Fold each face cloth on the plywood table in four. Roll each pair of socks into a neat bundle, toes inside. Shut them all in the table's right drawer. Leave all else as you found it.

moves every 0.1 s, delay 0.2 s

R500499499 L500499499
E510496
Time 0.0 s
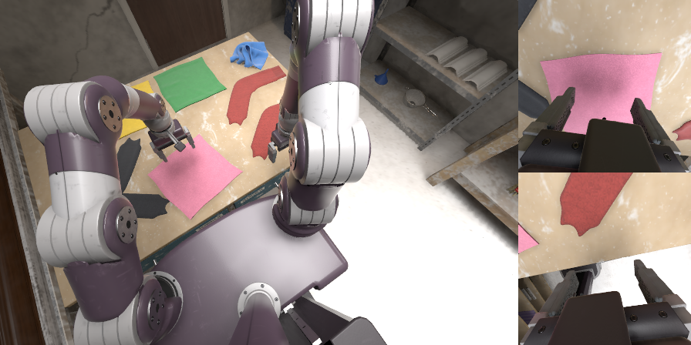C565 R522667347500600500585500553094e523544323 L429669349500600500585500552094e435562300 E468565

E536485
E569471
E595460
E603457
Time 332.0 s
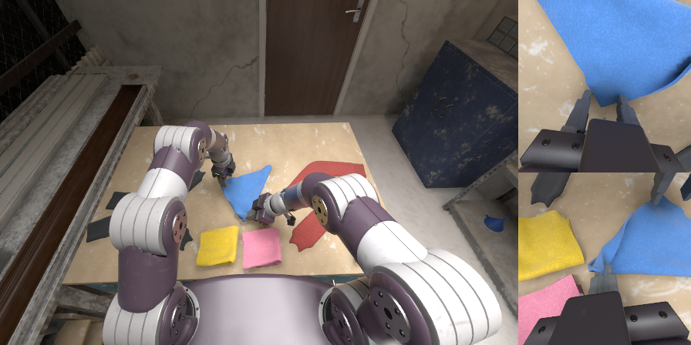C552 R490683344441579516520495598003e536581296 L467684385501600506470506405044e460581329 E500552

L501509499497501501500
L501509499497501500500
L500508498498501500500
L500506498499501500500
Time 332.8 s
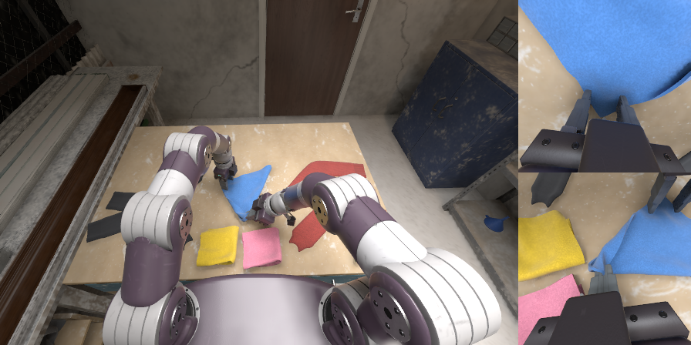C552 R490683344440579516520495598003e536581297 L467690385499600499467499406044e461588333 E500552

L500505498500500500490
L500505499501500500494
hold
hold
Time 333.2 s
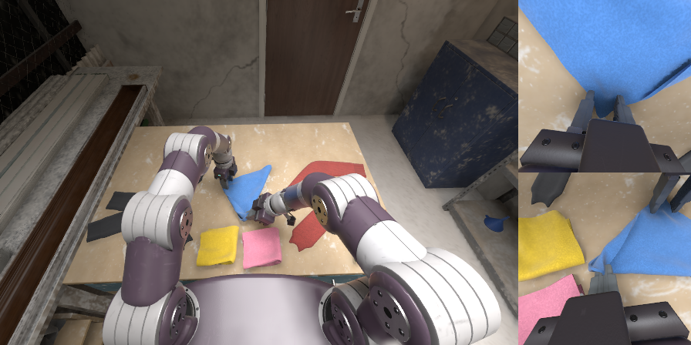C552 R490683344440579516520495598003e536581297 L468690385499600498466498406032e461589333 E500552

hold
hold
L500505499501500500490
L500505499501500500490
L500505500501500500494
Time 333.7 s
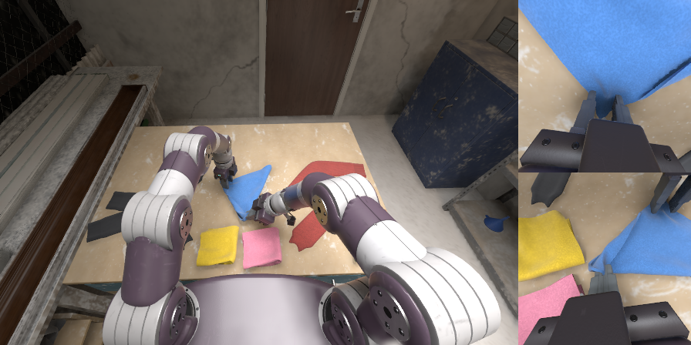C552 R490683345440579516520495598003e536581297 L468690385499600499466499406030e461589333 E500552

hold
hold
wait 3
L500505500501499501492
L500505500501499501492
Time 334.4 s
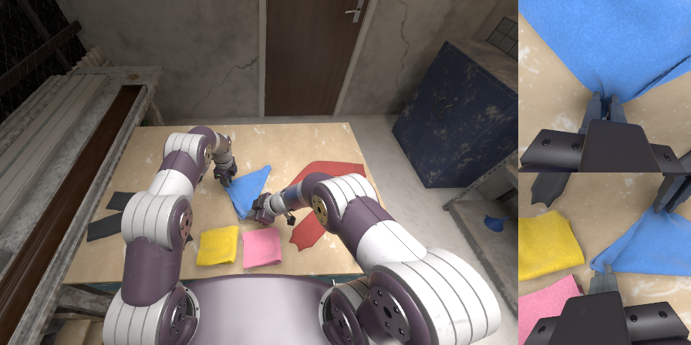C552 R490683345440579516520495598003e536581297 L468690385499600499466499406016e461589333 E500552

hold
hold
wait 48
R502494501500500499500 L499499499502500500500
R503488502501500498500e500487500 L498492499503499500500e499497498
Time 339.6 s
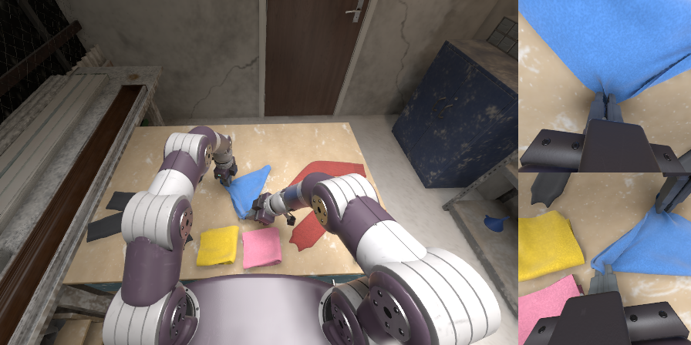C552 R490683345440579516520494598003e536581297 L468690385499600499467499406008e461589333 E500552

R504481504502499497500 L498483500505498500500
R505476505503498496500 L498474499506497500495
R507474507504498496500 L497470499507494499500
R507475509505499497500 L497471501508491499500
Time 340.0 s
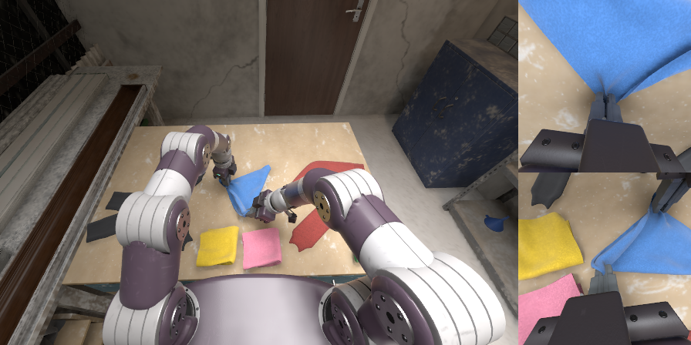C552 R491679345442580517519493598003e536576295 L467687384499600503468502405007e461585329 E500552

R507475512505499497500 L497472503507490499500
R508476513505498497500 L497473503507490498500
R508477514505498497500 L497473503507490498500
R508477515506499497500 L497473503508490498500
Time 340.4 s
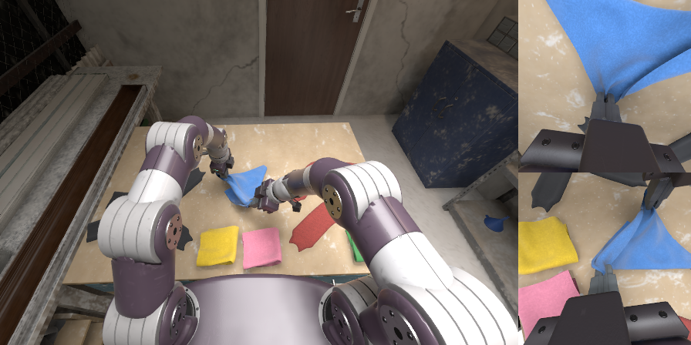C552 R494668350446581522516485597003e538568293 L466674386499599514479513403004e460574324 E500552

R508477516506499497500 L496474504508489498500
R507478516506498497500 L496475503507489498500
R507479517506498496500 L497476504507490498500
R508479518507499496500 L497477505507490497500
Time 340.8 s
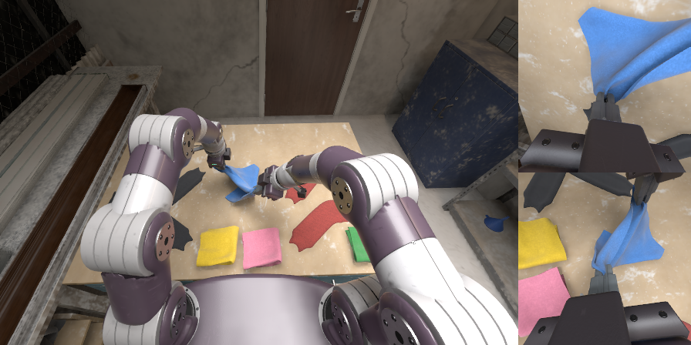C552 R498658357449582527513476596003e539562292 L464663387500597525495525403004e458565318 E500552

R509480519507499496500 L497478505507490496500
R509480519507499496500 L497478505507489495500
R508481520507499496500 L497478505507489495500
R508481521507499496500 L497478507507490495500
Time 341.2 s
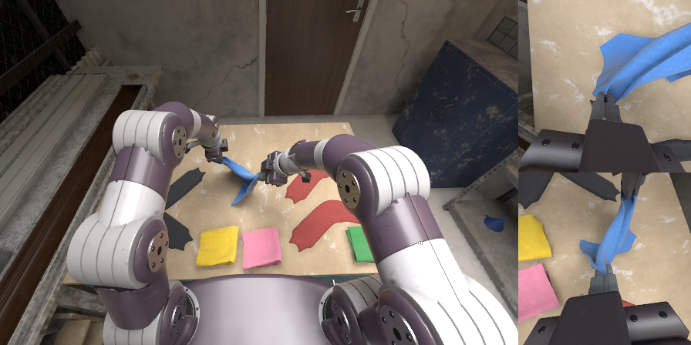C552 R502649365453582533509467594003e540558292 L463653390500594535511535407004e458559313 E500552

R507482522507499496500 L496480507507490496500
R507482522507499496500 L496480507507489496500
R505482522507499496500 L497480507507489495500
R503483523508499496500 L497480507507490495500
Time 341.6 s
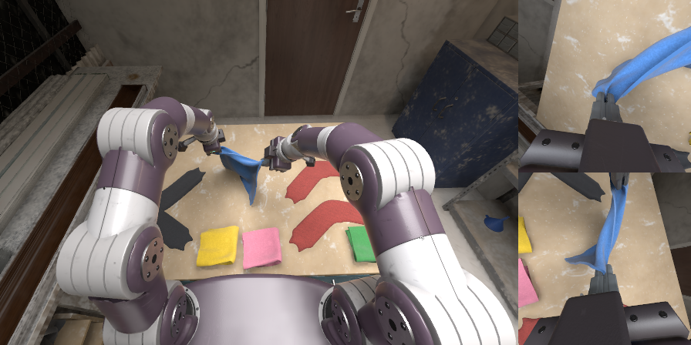C552 R505641374458581540505458590003e541556293 L461644393500589545528543414004e456555308 E500552

R502484523508499496500 L497481507506491495500
R502485523507499495500 L497482508506491495500
R501485524507499494500 L498482509506492495500
R501485525508499494500 L498483509506492494500
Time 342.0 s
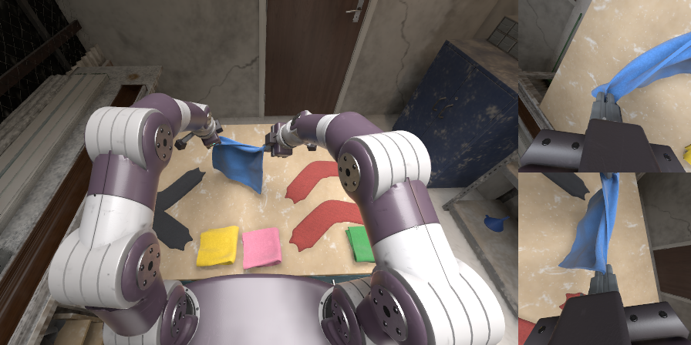C552 R507634385462579548501448586003e540555296 L460636396499585553544548424004e456552305 E500552

R501486526508500494500 L498483509505492494500
R501487525508500494500 L498483509505492495500
R501489520507500495500 L498487508505494496500
R501492514504500497500 L499490505504496497500
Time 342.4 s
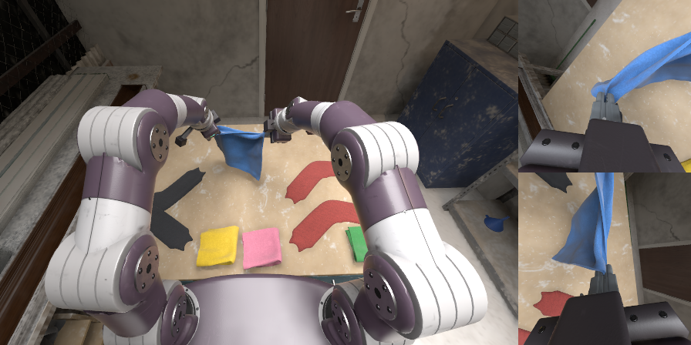C552 R507628396468577555494440580003e538555301 L459629400499580560557549435004e455551304 E500552

R500495507503500498500 L500494502502497498500
hold
hold
hold
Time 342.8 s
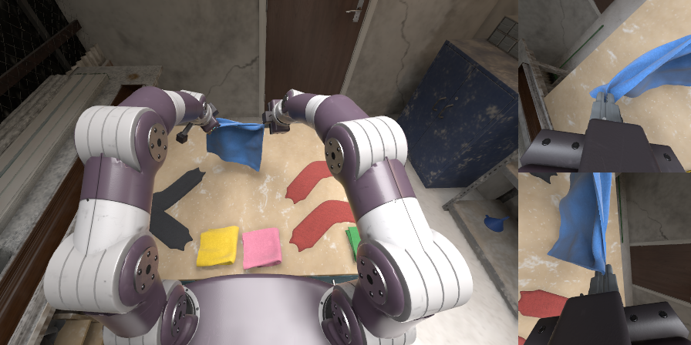C552 R508625403472575560491435576003e537556304 L459624403499577564564549441004e455551303 E500552

hold
hold
hold
hold
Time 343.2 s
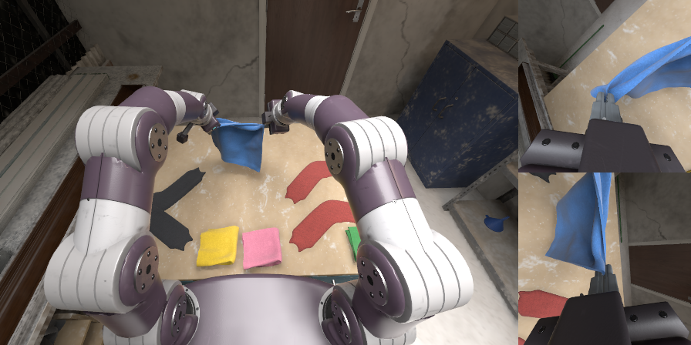C552 R508625403473574561491435575003e537556304 L459625403499577564564549441004e455551303 E500552

hold
hold
hold
hold
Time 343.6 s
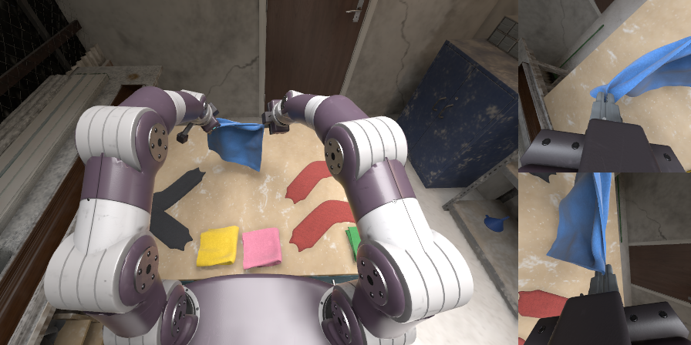C552 R508625403473575561491435575003e537556304 L459625403499577564564549441004e455551303 E500552

hold
hold
hold
hold
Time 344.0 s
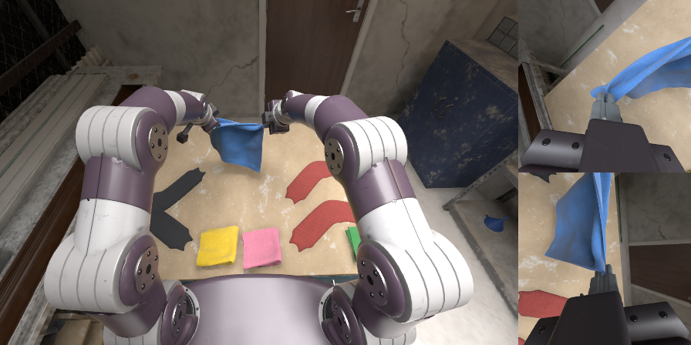C552 R508625403473575561491435575003e537556304 L459625403499577564564549441004e455551303 E500552

hold
hold
hold
hold
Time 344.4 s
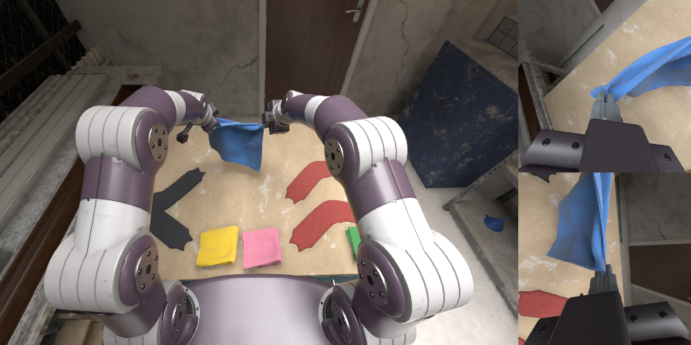C552 R508625403473575561491435575003e537556304 L459625403499577564564549441004e455551303 E500552

hold
hold
hold
hold
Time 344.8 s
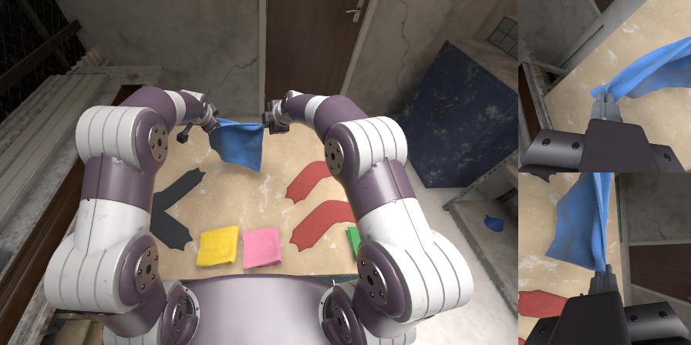C552 R508625403473575561491435575003e537556304 L459625403499577564564549441004e455551303 E500552

hold
hold
hold
hold
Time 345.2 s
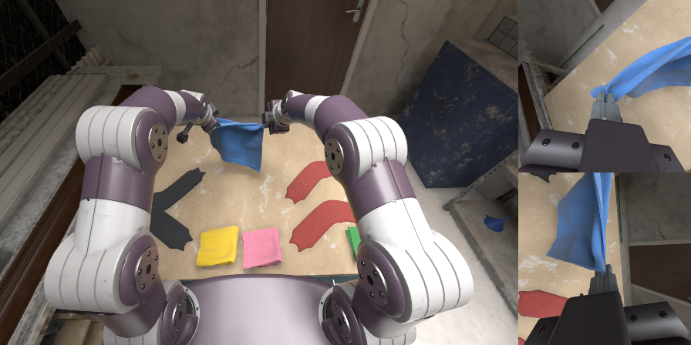C552 R508625403473575561491435575003e537556304 L459625403499577564564549441004e455551303 E500552

hold
hold
hold
hold
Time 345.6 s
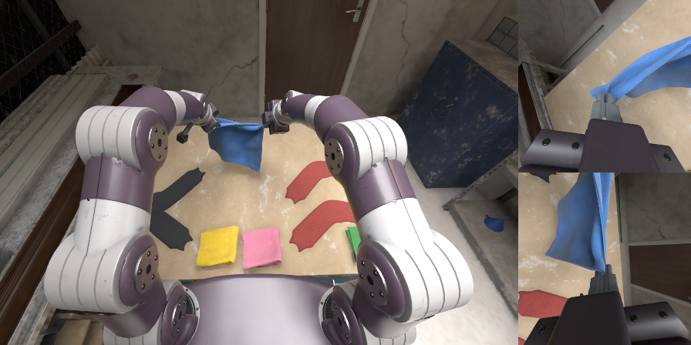C552 R508625403473575561491435575003e537556304 L459625403499577564564549441004e455551303 E500552

hold
hold
hold
hold
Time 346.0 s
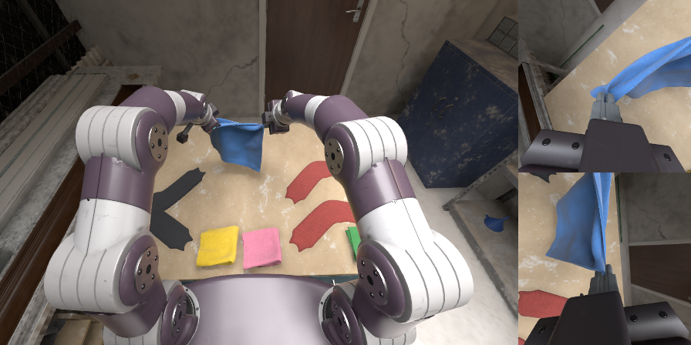C552 R508625403473575561491435575003e537556304 L459625403499577564564549441004e455551303 E500552

hold
hold
hold
hold
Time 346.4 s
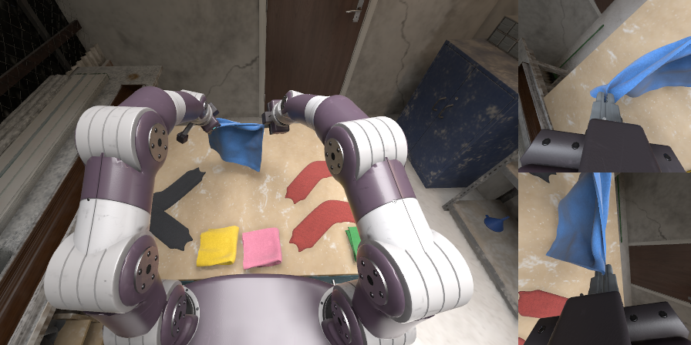C552 R508625403473575561491435575003e537556304 L459625403499577564564549441004e455551303 E500552

hold
hold
hold
hold
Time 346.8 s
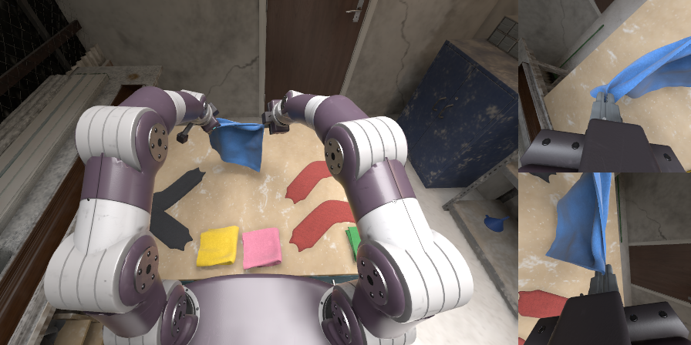C552 R508625403473575561491435575003e537556304 L459625403499577564564549441004e455551303 E500552

hold
R501499510501500500500 L499499509501500500500
R502499521502500500500 L499499521503500500500
R502501531504501500500 L499501532504500500500
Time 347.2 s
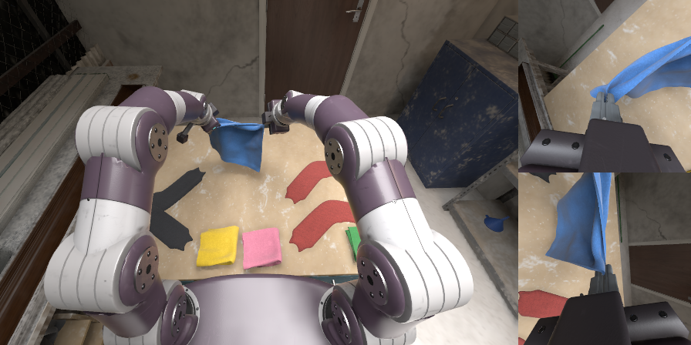C552 R508625403473575561491435575003e537556304 L459625403499577564564549441004e455551303 E500552

R502502536505502501500 L498502536505500500500
R503502532506503501500 L498502531506500500500
R503503523506503500500 L498502522506500500500
R502504511 L499503511505499500500
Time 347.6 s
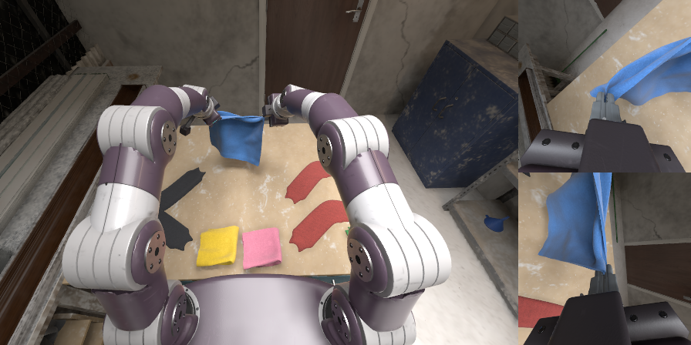C552 R508626415473572564492432573003e536563313 L458625416499575567564552443004e455557312 E500552

R502505503503502499500 L499506503
R502510494500501499500 L499512495500500500500
R501515487497500499500 L499518487497500500500
R501516482495500498500 L499518482496500500500
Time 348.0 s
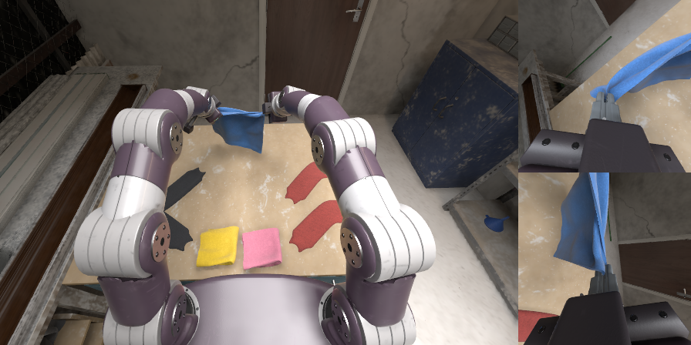C552 R509628422475569568494428569003e536567316 L458628422499571571564555446004e455561316 E500552

R501515479495501498500 L499517479495500500500
R501512477494500497500 L499514478494499500500
R501510476494500497500 L499510478493499500500
R502508475493500497500 L499509477493500501500
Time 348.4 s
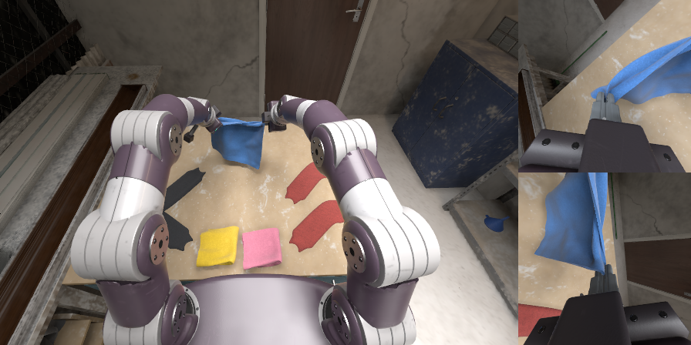C552 R509635415477573564493433573003e535566314 L458636416500574567564551443004e455561315 E500552

R502507473493500497500 L499508475493500501500
R501506471493500497500 L500507474492499500500
R501507470493500498500 L500507474492499500500
R501508471493500498500 L500508475493500500500
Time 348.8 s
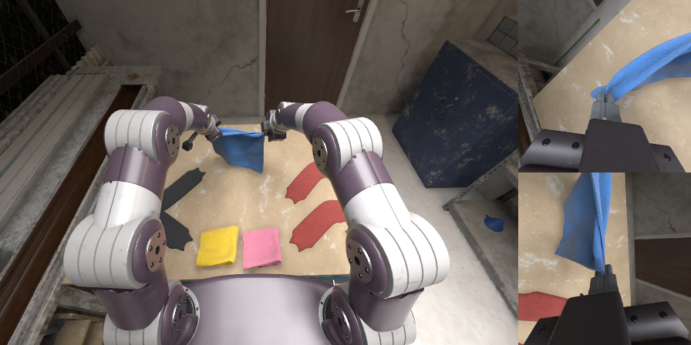C552 R509639405479579558490440579003e535562311 L458640407499580559564546438004e455558312 E500552

R501509472493500497500 L500510475493500500500
R502512473492500497500 L499513475492500500500
R502514475492500497500 L499514475492500500500
R501518475492500497500 L500517475492500500500
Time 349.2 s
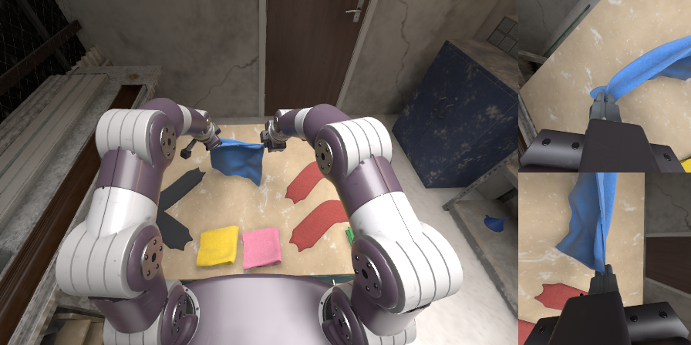C552 R509642394482585550488448584003e534559306 L458644396499586551564539434004e455556309 E500552

R501520475492500497500 L500519475492499500500
R501521475492500497500 L499520475492499500500
R501522476492500497500 L499521475492500500500
R501522476493500497500 L500521476492500500500
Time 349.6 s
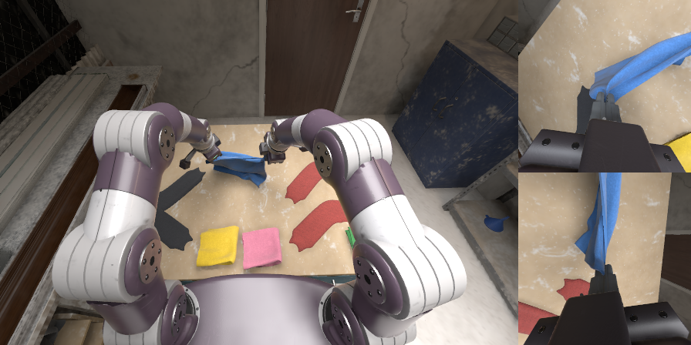C552 R509650384485590540487458590003e533558305 L458652386499591541565532431004e455556308 E500552

R501522476493500497500 L500521476492500500500
R501521476492500497500 L500519476492500500500
R502520476492500497500 L500518476492500500500
R501519476492500497500 L500517477492500500500
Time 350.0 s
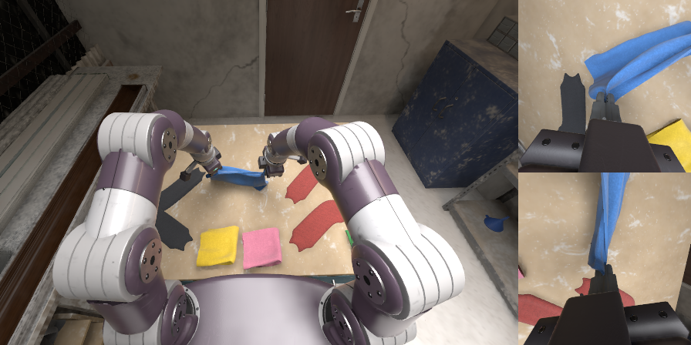C552 R508660374489594531485468593003e532560305 L458661377499595530565523427004e455558309 E500552

R501518475492500497500 L500516476492500501500
R501518474492500496500 L499515476492500501500
R501517474492500497500 L500515477493500500500
R501517475492500497500 L500515478493500500500
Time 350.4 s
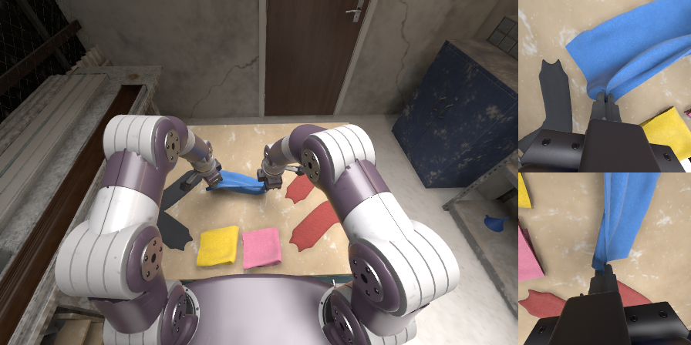C552 R508668365492598520484479597003e530563306 L458669367499598519565515425004e456560310 E500552

R501517476492500497500 L500514479492500500500
R501516479493500497500 L500514481492500500500
R502516482493500497500 L500514484493500500500
R502516485494500498500 L500513487494500500500
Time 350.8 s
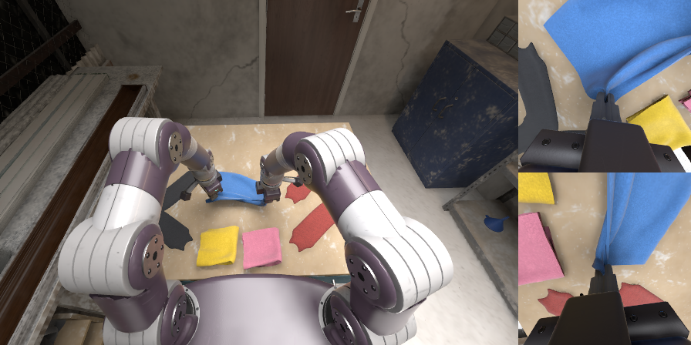C552 R508676355497600509484491598003e527565307 L458675359499600508565507424004e456562312 E500552

R501515488495500498500 L500513490496500500500
R501514490 L499513492
R501512492 L499513494
R501510494 L500511496
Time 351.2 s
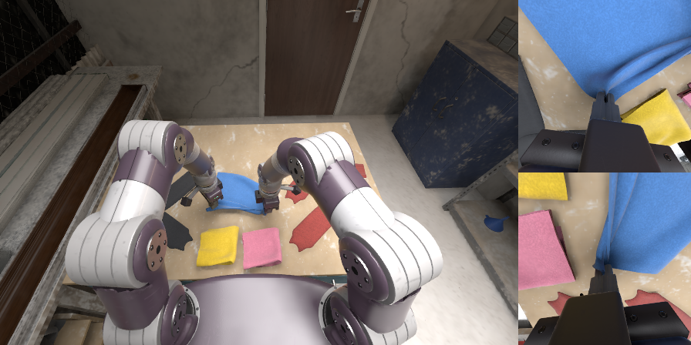C552 R508683349500600501483499599003e525569310 L458682353499600500565500424004e456566315 E500552

R502507496 L500507498
L500503498
R501501499
hold
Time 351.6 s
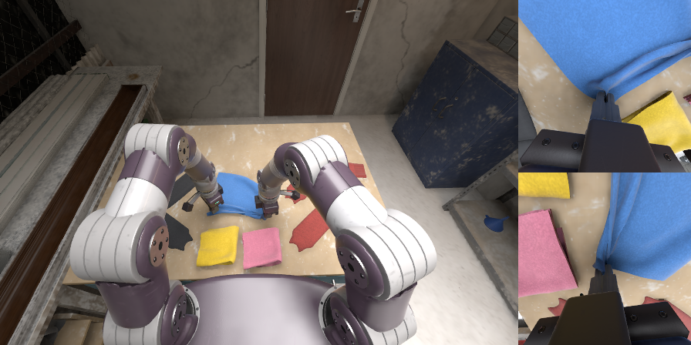C552 R508688347500600500483500599003e524572311 L458687352499600499565500424004e456569317 E500552

hold
R501499498500500500540
R501499498500500500540
R501499499500500500537
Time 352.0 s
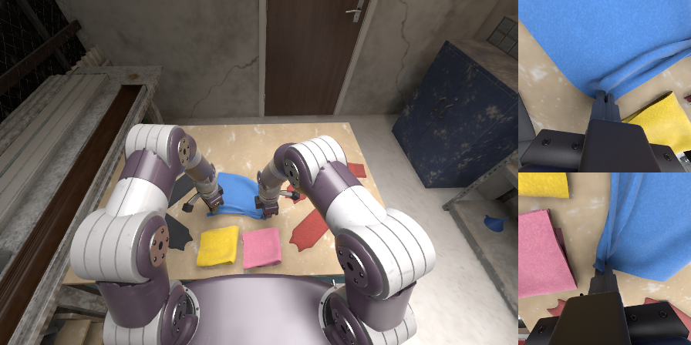C552 R508688347500600500483500599003e524572311 L458687352499600499565500424004e456569317 E500552

R501499499
hold
hold
hold
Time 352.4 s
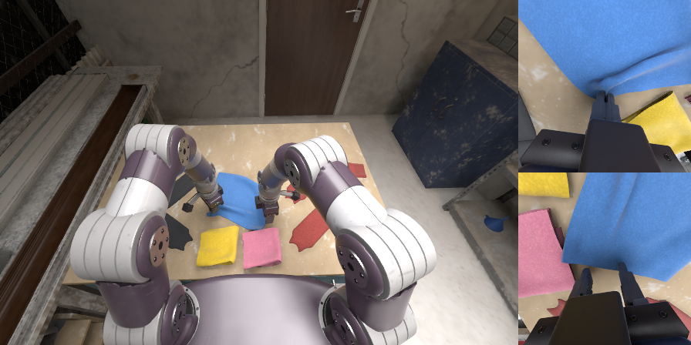C552 R509688347500600500483500599045e524572311 L458687352499600500565500424004e456569317 E500552

hold
R501496500500501500500
R501491500500502500500
R502487500500503500500
R503485500500504500500 L500499499
R504485500500505500500
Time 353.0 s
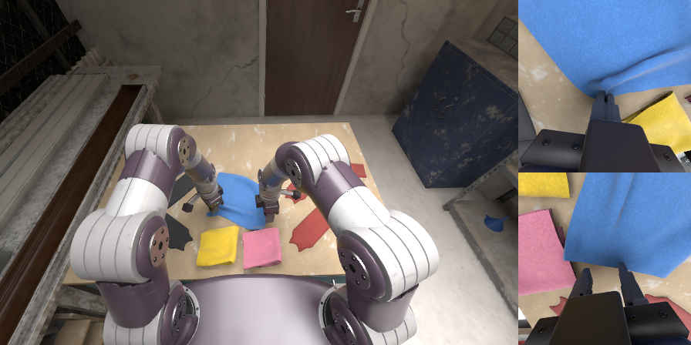C552 R509686347500600500485500599045e525571310 L458687352499600500565500424004e456569317 E500552

R504487499500505500500
R504489500500508501500
R504491500500513503500
R504492499501514504500
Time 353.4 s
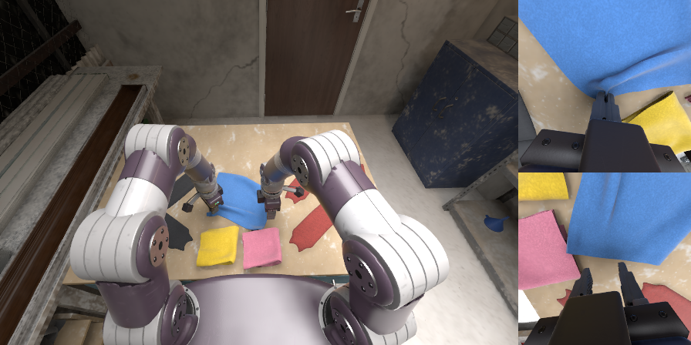C552 R510680347499600500493500600045e527567308 L458687352499600500565500424004e456569317 E500552

R504492499501514504500
R504493499501515504500
R505493500501515504500
R506494500500514504500
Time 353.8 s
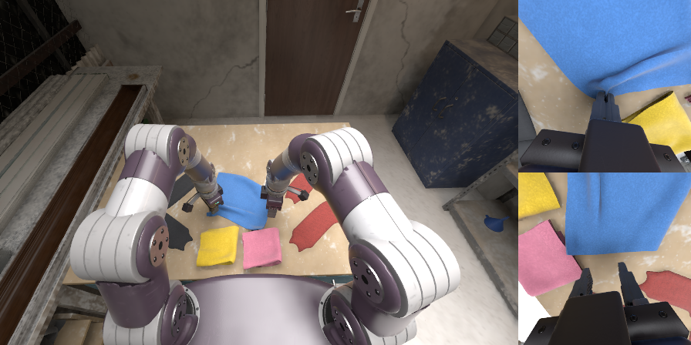C552 R512676347494600502515499599045e530564306 L458687352499600500565500424004e456569317 E500552

R506494500501514504500
R507496499501515504500
R506497499501514504500
R505498499500511503500
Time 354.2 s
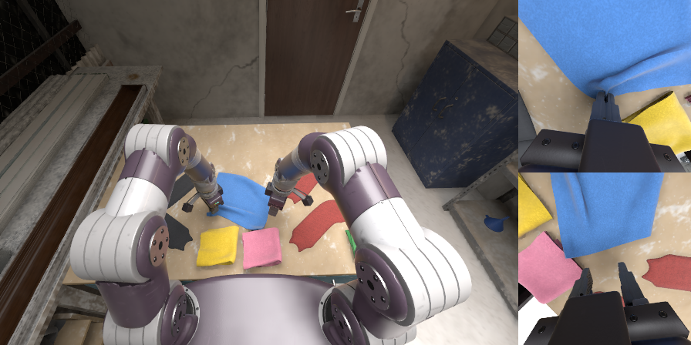C552 R514674348488599506536499593045e533561304 L458687352499600500565500424004e456569317 E500552

R504498500500508502500
hold
R501499499
hold
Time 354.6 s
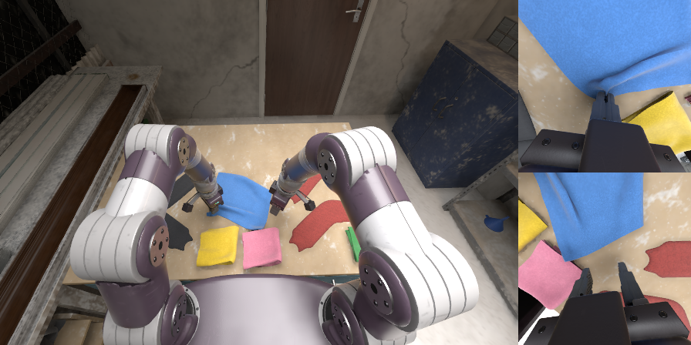C552 R516673348485599508550500586045e535560303 L458687352499600500565500424004e456569317 E500552

hold
R495502497500504500500
R488504495499508499500
R482507493497511498500
R478509492497513497500
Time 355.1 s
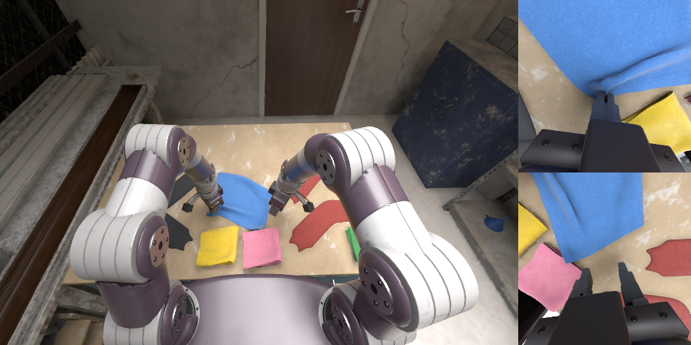C552 R515674347486599508554501584045e535560303 L458687352499600500565500424004e456569317 E500552

R478510491497515497500
R481510491497515497500
R485509493496515498500
R489509495496515498500
